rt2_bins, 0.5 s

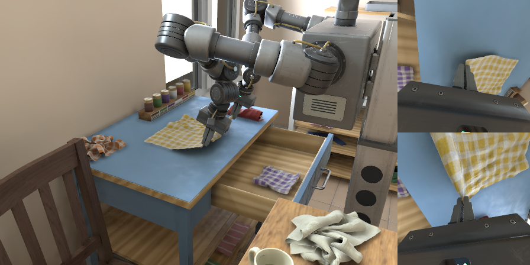R 443 -73 820, 33 0 -95, 95 0 33, 3. L 427 198 820, 33 0 -94, 94 1 33, 2. Base. Camera -115 1179 1385, 46 -78 -43, -87 -50 -1

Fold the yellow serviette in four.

0 90 128 105 128 150 128 241 90 128 103 126 151 128 255 128 128 128
